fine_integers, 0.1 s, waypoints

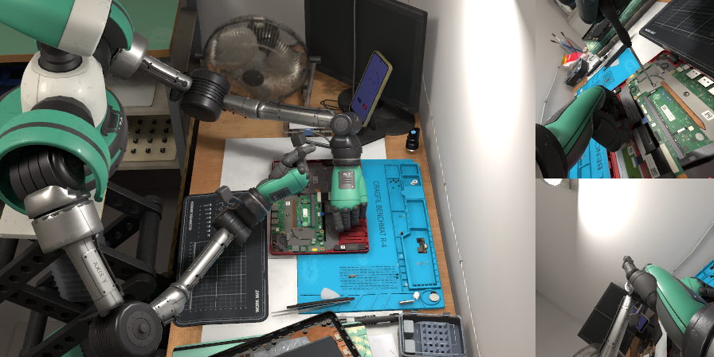R 469 26 229, 24 90 36, 93 -32 18, 0, tips 54 100 77, 23 46 56, 5 45 53, -12 42 46, -29 41 44. L 555 -10 10, 0 1 -100, 6 100 1, 1, tips 18 -35 106, 18 -59 108, 6 -43 74, -10 -40 66, -22 -39 60. Base. Camera 438 -1183 1246, -2 73 -68, 100 -3 -6
46892,2566,22873,-10238,-9602,-17351,0,5374,9972,7749,2340,4646,5635,541,4467,5286,-1234,4196,4632,-2869,4051,4350,55522,-993,1040,-928,-31353,-185,78,1757,-3521,10628,1818,-5868,10821,628,-4331,7428,-995,-4004,6589,-2163,-3857,5959,0,0,0

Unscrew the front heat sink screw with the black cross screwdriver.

49034,1925,22745,-12932,-7785,-20530,0,5461,9962,7734,2313,4788,5550,535,4614,5271,-1253,4348,4540,-2909,4166,4354,55434,-900,379,-902,-31319,-311,365,1748,-3529,10626,1629,-6298,11141,622,-4332,7440,-1004,-4015,6575,-2141,-3855,5963,-36,-23,2
